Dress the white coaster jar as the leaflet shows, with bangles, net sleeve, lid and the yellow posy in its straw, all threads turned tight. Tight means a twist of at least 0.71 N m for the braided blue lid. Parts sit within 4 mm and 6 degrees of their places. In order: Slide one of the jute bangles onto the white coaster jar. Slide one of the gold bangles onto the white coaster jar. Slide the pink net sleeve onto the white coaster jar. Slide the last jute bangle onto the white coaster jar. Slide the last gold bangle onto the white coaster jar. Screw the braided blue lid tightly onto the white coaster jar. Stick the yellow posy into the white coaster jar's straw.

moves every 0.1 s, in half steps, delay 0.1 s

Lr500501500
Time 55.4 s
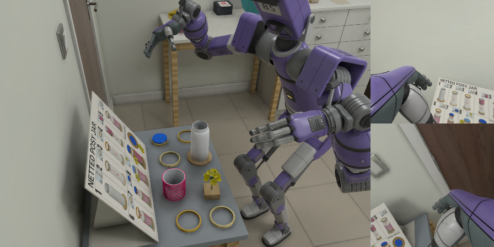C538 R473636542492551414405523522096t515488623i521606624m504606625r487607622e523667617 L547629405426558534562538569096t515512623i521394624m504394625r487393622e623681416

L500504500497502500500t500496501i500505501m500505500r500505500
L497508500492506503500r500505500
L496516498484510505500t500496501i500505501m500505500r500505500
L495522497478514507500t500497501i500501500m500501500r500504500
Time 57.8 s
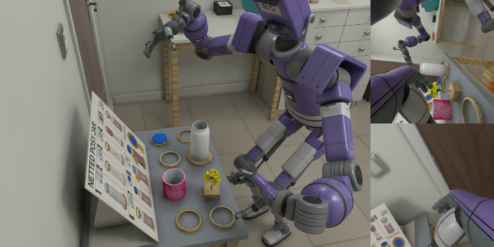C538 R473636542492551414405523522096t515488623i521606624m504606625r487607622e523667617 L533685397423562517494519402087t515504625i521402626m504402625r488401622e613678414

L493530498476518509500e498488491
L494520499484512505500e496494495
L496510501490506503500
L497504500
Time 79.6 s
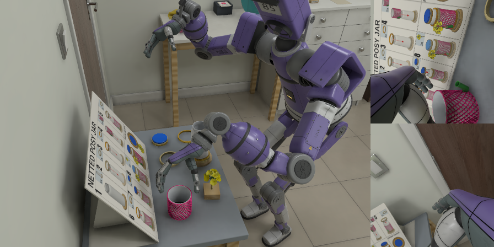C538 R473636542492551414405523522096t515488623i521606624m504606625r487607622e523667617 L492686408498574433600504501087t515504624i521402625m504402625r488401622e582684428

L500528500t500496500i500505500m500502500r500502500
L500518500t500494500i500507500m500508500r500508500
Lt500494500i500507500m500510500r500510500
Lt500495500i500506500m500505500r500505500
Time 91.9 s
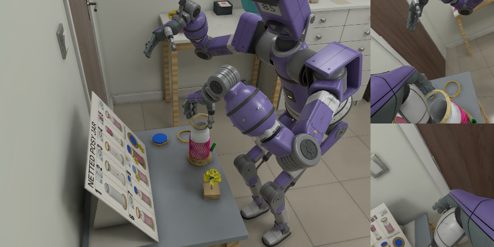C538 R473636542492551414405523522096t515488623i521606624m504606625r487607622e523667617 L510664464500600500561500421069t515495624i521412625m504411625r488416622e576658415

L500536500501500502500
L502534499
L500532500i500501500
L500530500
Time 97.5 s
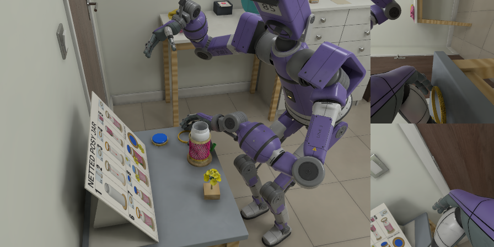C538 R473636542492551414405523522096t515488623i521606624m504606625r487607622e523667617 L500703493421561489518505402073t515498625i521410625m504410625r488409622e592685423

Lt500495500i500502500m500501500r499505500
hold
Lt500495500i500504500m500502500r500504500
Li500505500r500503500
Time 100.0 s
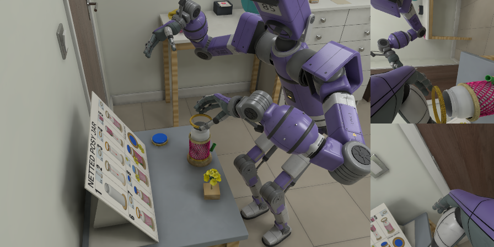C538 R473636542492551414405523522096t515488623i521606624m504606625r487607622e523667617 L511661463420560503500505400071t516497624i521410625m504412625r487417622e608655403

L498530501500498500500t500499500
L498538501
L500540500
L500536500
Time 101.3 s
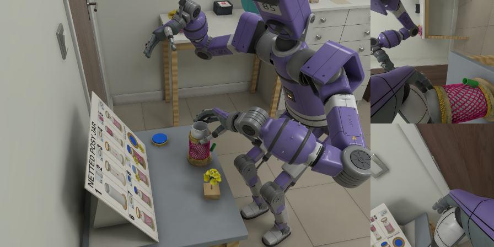C538 R473636542492551414405523522096t515488623i521606624m504606625r487607622e523667617 L511676463420560502501505400075t515499624i521408625m504410625r487415622e611660405

Lm500492500r500487500
hold
hold
hold
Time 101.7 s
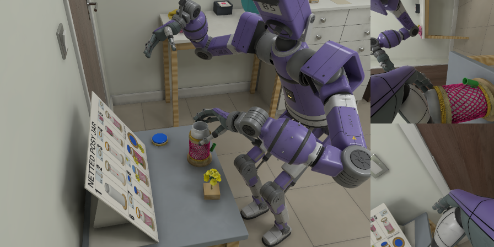C538 R473636542492551414405523522096t515488623i521606624m504606625r487607622e523667617 L511676463420560502501505400088t515505624i521402625m504402625r487401622e611660405

hold
Le498510504
Le497534512
Le493548521
Le491552525
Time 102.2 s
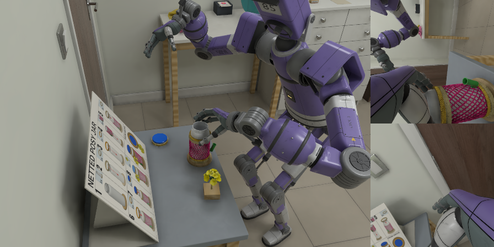C538 R473636542492551414405523522096t515488623i521606624m504606625r487607622e523667617 L511676463420561502501505400088t515505624i521402625m504402625r487401622e610666407

Le489556529
Le488558533
Le484556538
Le488542530
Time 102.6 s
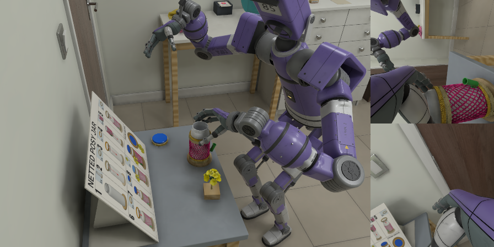C538 R473636542492551414405523522096t515488623i521606624m504606625r487607622e523667617 L511676463420560503501505400088t515505624i521402625m504402625r487401622e608678414

hold
hold
hold
hold
R502500493497498500500
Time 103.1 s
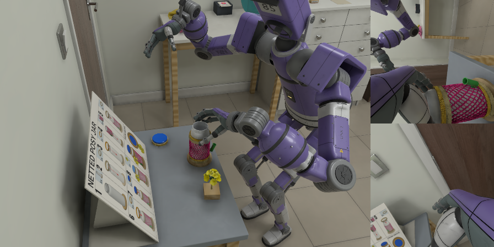C538 R473636542492551414405523522096t515488623i521606624m504606625r487607622e523667617 L511676463420560502501505400088t515505624i521402625m504402625r487401622e607680416

R506498482496492498500
R512496470491486495500e496498498
R519494457485482494500e496498498
R528492445478478492500e496500495
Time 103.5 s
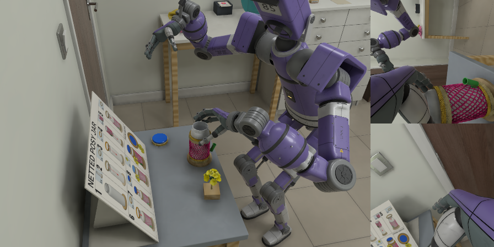C538 R475635537499547412405526514096t515488623i521606624m504606625r487607622e522667616 L511676463420560502501505400088t515505624i521402625m504402625r487401622e607680415

R536486433474472487500e492500493
R543480428469468484500e490498490
R549474426464466477500e490500490
R556468425458464469500e489500489
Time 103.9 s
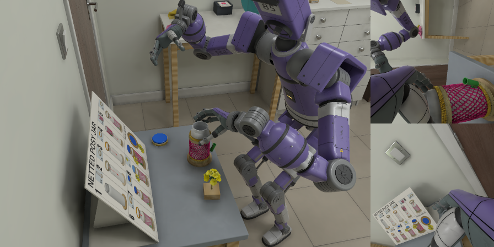C538 R484631523522528407407536488096t515488623i521606624m504606625r487607622e520666614 L511676463420560502501505400088t515505624i521402625m504402625r487401622e607680416

R558458429453464463500e489500489
R555450437450466456500e487500487
R548440444448466447500e486500486
R533436454448470437500e485498484
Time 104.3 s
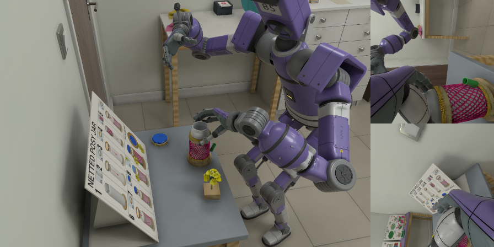C538 R497620508548485414428550452096t515488623i521606624m504606625r487607622e517666612 L511676463420561502501505400088t515505624i521402625m504402625r487401622e607680415

R512436463447476427500e487496487
R485444471450484417500e487496487
R455456475454490409500e486494486
R426474477459496400500e485494484
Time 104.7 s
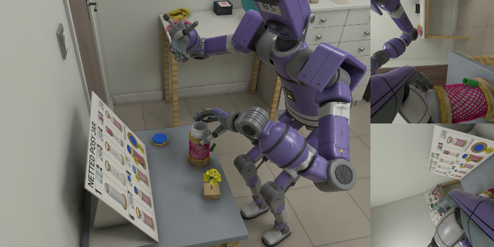C538 R497605502536432437469555423096t515488623i521606624m504606625r487607622e514665609 L511676463420561502501505400088t515505624i521402625m504402625r487401622e607680416

R407490482464500393500e484494482
R397496489462500384500
R398496496459498377500
R412496498457490374500e476496466
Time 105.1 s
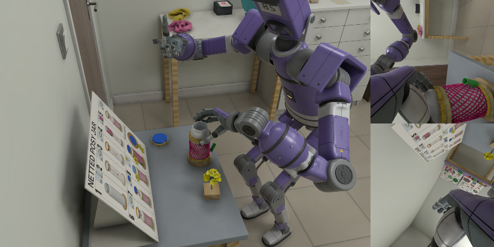C538 R474602499470413460510538408096t515488623i521606624m504606625r487607622e510664604 L511676463420561502501505400088t515505624i521402625m504402625r487401622e607680416

R431506493455484372500
R451522483458480373500
R475538471463478376500
R496554462472480380500
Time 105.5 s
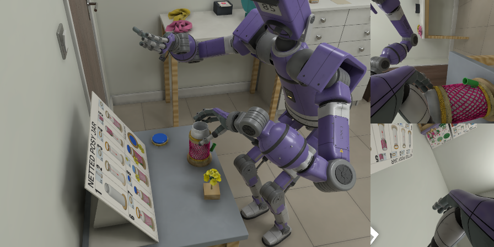C538 R459607497411462473534486407096t515488623i521606624m504606625r487607622e504664594 L511676463420560502501505400088t515505624i521402625m504402625r487401622e607680415

R511570453482482384500e476488453
R518582448494484393500e476482453
R516592446506490398500
R514602446520492406500
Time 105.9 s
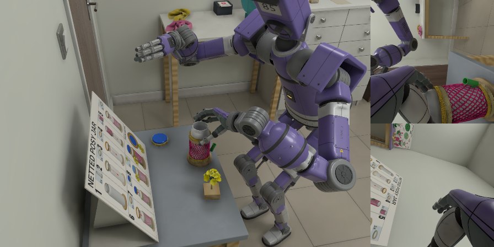C538 R461625487415537463517453414096t515488623i521606624m504606625r487607622e499662583 L511676463420561502501505400088t515505624i521402625m504402625r487401622e607680415

R514602450527494415500
R519592460530494425500e483474442
R527578466532492434500e485472448
R534560476531492445500e487474451
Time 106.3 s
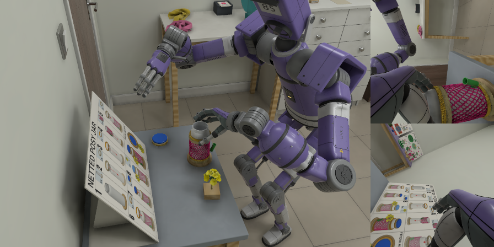C538 R466648477454584473496467406096t515488623i521606624m504606625r487607622e496657571 L511676463420560502501505400088t515505624i521402625m504402625r487401622e607680416

R539548482530492451500e490476455
R537534489526494459500e493478459
R532522492522494467500e496482465
R528516496517494474500e496484472
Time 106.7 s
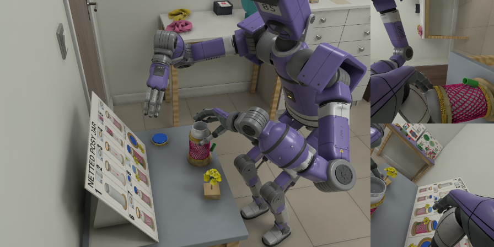C538 R475658474486599491494490401096t515488623i521606624m504606625r487607622e494652562 L511676463420560502501505400088t515505624i521402625m504402625r487401622e607680416

R523510497512496480500e498488481
R514506499509498488500
R507502499505498493500
hold
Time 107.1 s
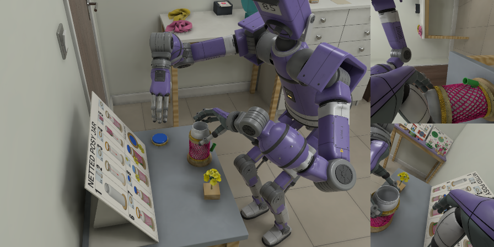C538 R480660474499600500496500400096t515488623i521606624m504606625r487607622e494650559 L511676463420560502501505400088t515505624i521402625m504402625r487401622e607680416

R500500500
hold
hold
R498510507t500504501i500497501m500496500r500496500 L512500499i500499500m500499500r500499500
R494522512500498500500t500509501i500491501m500490500r500491500 L526500500498502501500
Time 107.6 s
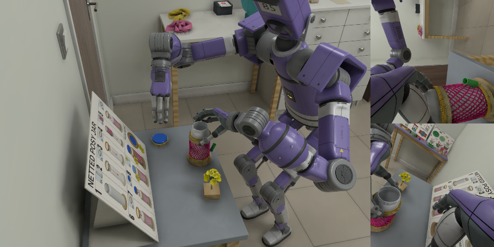C538 R480661475500600500497500400096t515489623i521605624m504606625r487606622e494651560 L511676463420560502501505400088t515505624i521402625m504402625r487401622e608680415

R489538521500494500500t500510501i500489501m500488500r500488500 L538504500496502501500
R485552530500490500500t500506500i500495500m500495500r500495500 L544510504496502501500
R481568538500486500500t500505500i500496500m500495500r500495500 L539526507
R480576539500484500500t500504500i500498500m500499500 L529544508497498502500
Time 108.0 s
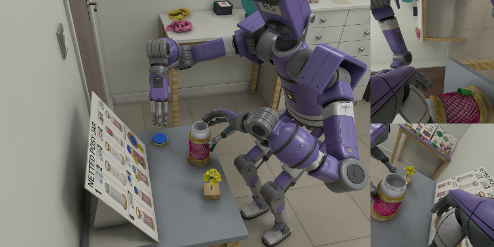C538 R477671481500600500503500400081t515499624i521595626m504595625r488596622e495657566 L520679464420560502500503400089t515505624i521401625m504401625r487401622e617679414

R480570536500484500500t500508501i500495500m500497500 L508560507498492504500
R484562531500488500500t500501500i500501500m500499500 L487570506501488504500
R489548521500492500500i500499500 L467570500502484503500
R493532513502494499500m500499500 L458558495502484503500
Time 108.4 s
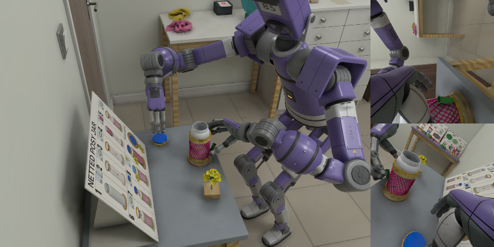C538 R474684487500600500512500401075t515503625i521593626m504593625r488593622e498663572 L518692465418558495508503400089t515505624i521401625m504401625r487401622e623685419

R497516505i500499500 L459544494502486503500
R500506500500500500500 L468532495502488503500
L482524496502492503500
L494520499501496502500e504516515
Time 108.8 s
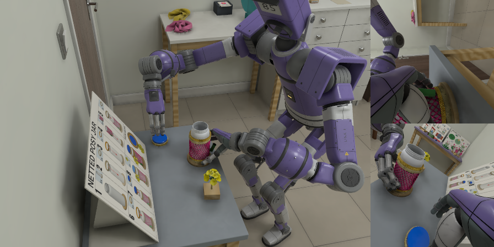C538 R473687488500600500514500401076t515501624i521592626m504592625r488593622e498664572 L511700463418556489516505401089t515505624i521401625m504401625r487401622e621690424

L500512500500498500500
hold
hold
Lt500495500i500505500m500503500r500502500
Lt500493500i500507500m500505500r500504500
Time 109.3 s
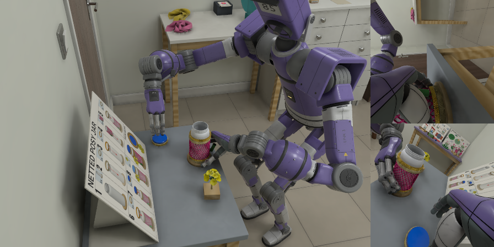C538 R473686488500600500514500401076t515501624i521592626m504592625r488593622e498664572 L511701463418556489517505402087t515504624i521402625m504402625r487401622e621692426

Lt500493500i500507500m500505500r500504500
Lt499495500i500505500m500505500r500504500
Lm500501500r500505500
Lm500504500r500505500
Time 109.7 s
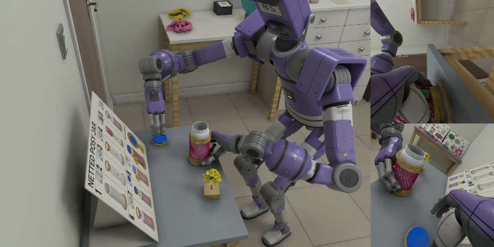C538 R473686488500600500514500401076t515501624i521592626m504592625r488593622e498664572 L511701463418556489517505402074t515497624i521409625m504407625r487406622e621692426

Lm500503500
Li499502501
L500502500t500498501
L500508500
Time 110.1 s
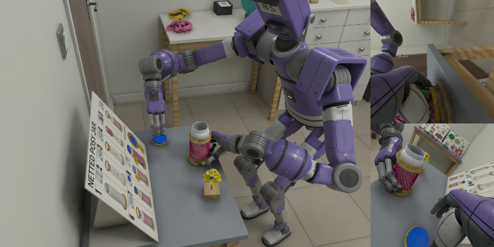C538 R473686488500600500514500401076t515501624i521592626m504592625r488593622e498664572 L511701463418556489517505402073t515497624i521409625m504410625r487410622e621692426

L500514500i500502500
L500522500i500501500r500502500
L500530500t502494500i501502500m500502500r500505500
L499538498t505492500i502503500
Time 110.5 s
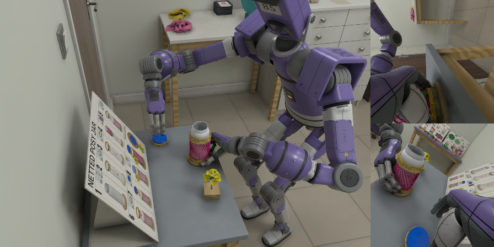C538 R473686488500600500514500401076t515501624i521592626m504592625r488593622e498664572 L511703463417555489517506402072t510497624i518410625m504410625r487412622e622692426

L499546498t505493501
L499544498t507492501i504504501m500503500r500501500
Lt508494501
Lt510495501i507503501r501500500
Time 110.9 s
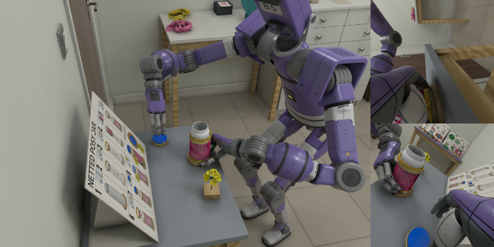C538 R474686488500600500514500401076t515501624i521592626m504592625r488593622e498664572 L511704464416553489517507402071t505496623i514409624m502410625r487412622e623692427

Lt510496501
Lt510497501i507502501m502502500
hold
R496502498 Lt510498502
R493504498
Lr499500500
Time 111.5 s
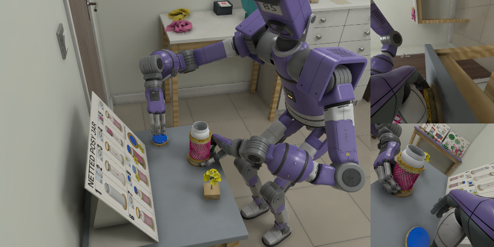C538 R473686488500600500514500401076t515501624i521592626m504592625r488593622e498664572 L511704464416553489517508402072t505497623i514409624m503410625r488411622e624692427

hold
R496502498
hold
R496508498t500501500r500497500 Lt510497501r501500500
R496522498t500507500i500497500m500498500
R496538498t500502500i500499500r500499500
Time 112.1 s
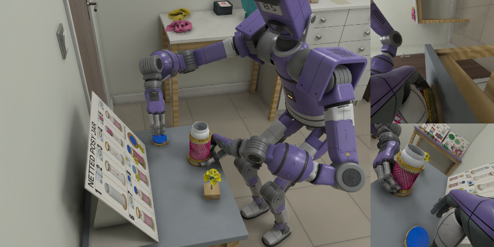C538 R473687488500600500514500401075t515502624i521592626m504592625r488592622e498665572 L511704464416553489517508402072t505496623i514409624m503410625r487411622e624692427

R496550498t500505500i500498500m500498500r500499500
R494554499t500498500
R494548499e507512505 Lt510498501
R497540500
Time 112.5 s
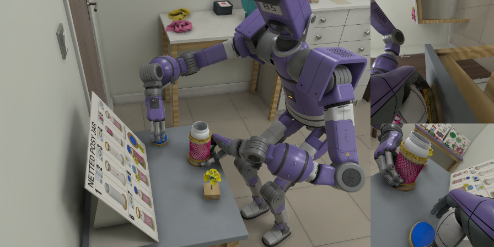C538 R473697488500600500514500401070t515505624i521590626m504590625r488590622e500668573 L511704464416553489517508402072t505497623i514409624m503410625r488411622e624692427

R497532500t500499500 Lt510498502
R497526500 L496538498i507501502
hold
Li507501501
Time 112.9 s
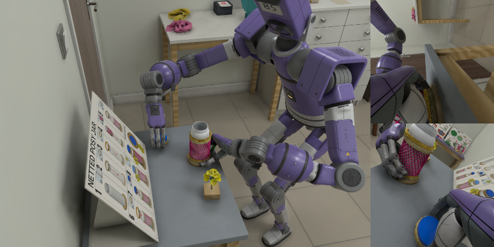C538 R473703488500600500514500401071t515504624i521590626m504590625r488590622e501670574 L511704464416553489517508402072t504497623i514409624m503410625r488411622e624692427

Rt500502500i500499500m500498500r500498500 Lt510496501i507503501
R496502498t500508500i500493500m500492500r500492500 Lt510493501i507505501m501504500
Rt500511500i500489500m500489500r500489500 Li507504501m501503500
Ri500496500m500498500r500495500 Lt510495502
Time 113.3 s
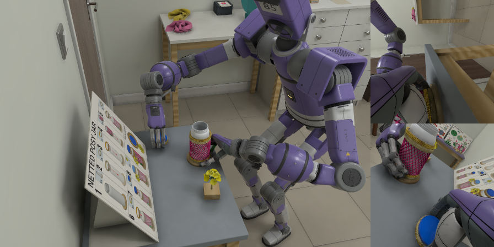C538 R473703488500600500514500401062t515508624i521586626m504585625r488585622e501670574 L511704464416553489517508402071t504496623i514409624m502410625r488411622e624692427

Rt501523497i500490499m500495499r500498500
Rt503538492i500482498m500491498 Lt511496502i507503502
Rt503539489i499477496m500487497 Lt511497501
Rt503540488i499473495m500484496r500498500 Li507502501
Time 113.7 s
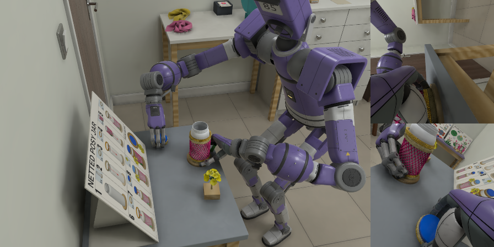C538 R473703488500600500514500401056t515514624i521584626m504585625r488581622e501670574 L511704464416553489517508402072t504496623i514409624m502410625r488411622e624692427

Rt503538489m501483497r500496500
Rt502535490i499475496m501485497
Rt502531493i499479497m501486498
R496502498500498500500t501525495i500483498m500490499 Lt511498502
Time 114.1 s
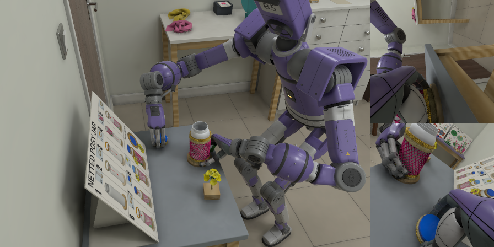C538 R473703488500600500514500401055t515514624i521584625m504584625r488578622e501670574 L511704463416553489517508402072t504496623i514409624m502410625r488411622e624692427

R498496497500492500500t501521497i500486499
R501488494500486500500t501518497i500487499
R505472491502478499500t500517498i499488499m501491499 Lm502502500
R512458486502468499500t501519498i499487499
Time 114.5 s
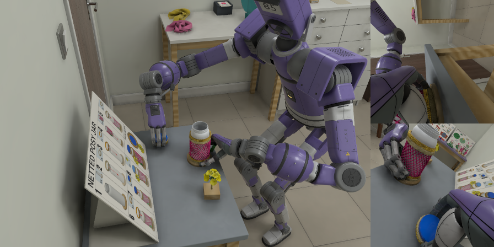C538 R473701487500600500521500402056t515513624i521584625m503584626r488578622e500668571 L511704464416553489517508402072t504497623i514409624m502410625r488411622e624692427

R518438478500456500500t501524496i499484498m501490498
R523422471500446500500t502530494i500482498m501489498
R528410468500438500500t502531493
R532410467502436499500
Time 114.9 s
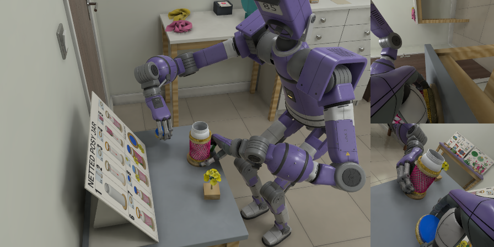C538 R478686483499600500552500415056t515512625i521583625m504583625r488577622e496660559 L511704464416553489517508402072t504497623i514409624m503410625r488411622e624692427

R538414465502432499500m500489498
R541424465502432499500t502528494e497420421
R547438463500432500500e501414430
R554450462500434500500t501526495i499483498m500490498e510420431
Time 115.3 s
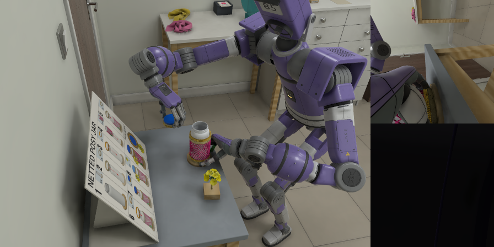C538 R487668476500600500587500451056t515513624i522583626m504584626r488577622e495644542 L511704464416553489517508402072t504496623i514409624m503410625r488411622e624692427

R563466461500436500500t501525495i499484498e516430436
R563482461502444499500t501524496e523442441
R558492464502452499500i499485498e525454447
R552498469500460500500e522464457
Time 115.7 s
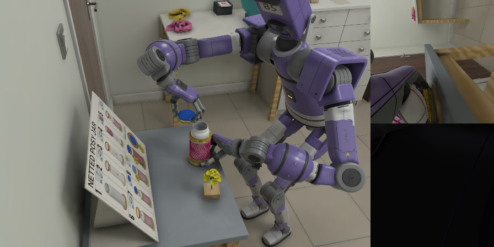C538 R502661468500600500600500494056t515512624i521583625m504583625r488577622e500630529 L511704464416553489517508402072t504497623i514409624m503410625r488411622e624693427

R535500477500472500500m501491498e518476465
R522498485500480500500e514484476
R507498492499490498500e507492489
Re502496499
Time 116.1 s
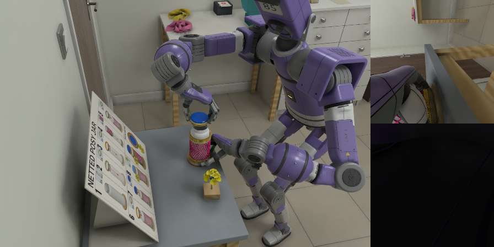C538 R509660464499600500599501514056t515512624i521583625m504583625r488577622e503627524 L511704464416553489517508402072t504496623i514409624m503410625r488411622e624692427

Rt502526495i499485498
hold
R496502498
R496510498502500499500t502527495i499483498m500490498
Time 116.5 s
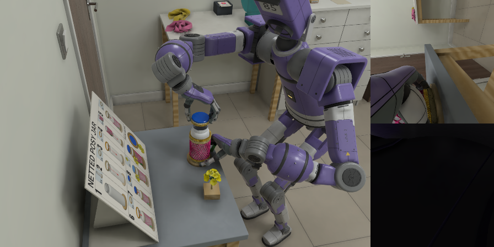C538 R509660464500600499599500514056t515512624i521583625m504583625r488577622e503626524 L511704464416553489517508402072t504497623i514409624m503410625r488411622e624692427

R496520498e499502498
R496524498e498500507
R496524498e497500502
R496520498
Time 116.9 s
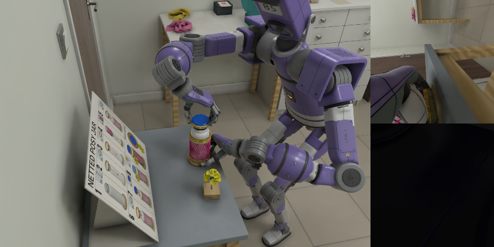C538 R509663464500600500599500514056t515513624i521583625m504583625r488577622e503627525 L511704464416553489517508402072t504496623i514409624m503410625r488411622e623693427

R495516497
R496510498
R499506498
hold
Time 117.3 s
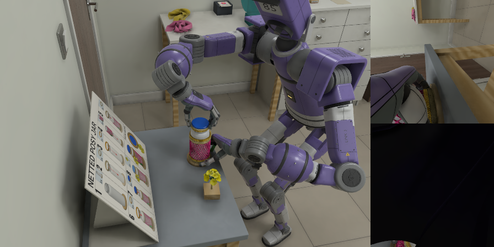C538 R509666464500600500599500514056t515512624i521583625m504583625r488577622e502628525 L511704464416553489517508402072t504496623i514409624m503410625r488411622e623693427

R497506502
R494506502
R492506499
R495506497
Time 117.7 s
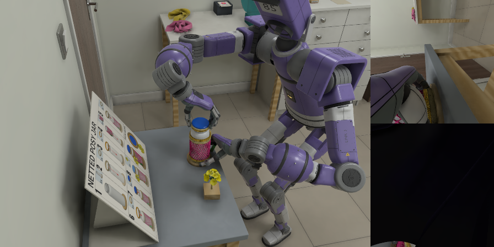C538 R509666464500600500599500514056t515513624i520583625m504583625r488577622e502628525 L511704464416553489517508402072t504496623i514409624m503410625r488411622e623693427

R498504497
R498502497
hold
hold
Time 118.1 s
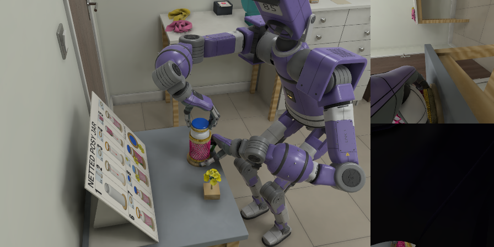C538 R509666464500600500599500514056t516512624i521583625m504583625r488577622e502628525 L511704464416553489517508402072t504497623i514409624m503410625r488411622e623693427

R498506497
R498510497t500527495i500484498
R498512497
R496512498502504499500t500520497i500488499m501493499
